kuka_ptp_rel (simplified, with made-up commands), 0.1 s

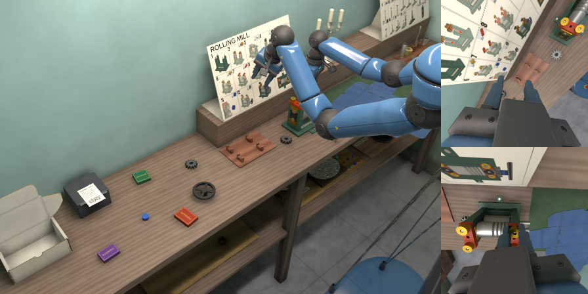R joints -9 49 51 0 -100 -3, 688 -117 155, -1 0 -100, 22 -98 0, 19. L joints -4 43 90 0 -111 -69, 695 176 317, 39 -2 -92, -88 -30 -36, 44. Torso joints 757. Base. Camera -272 1177 1224, 57 -48 -67, -64 -77 1

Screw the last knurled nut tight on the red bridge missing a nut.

R: PTP_REL {A1 -0.08, A2 -0.20, A3 0.41, A4 -0.17, A5 -0.07, A6 10.96}
R: GRIP(0.5)
L: PTP_REL {A1 0.02, A2 -0.04, A3 0.10, A4 0.02, A5 -0.05, A6 -0.01}
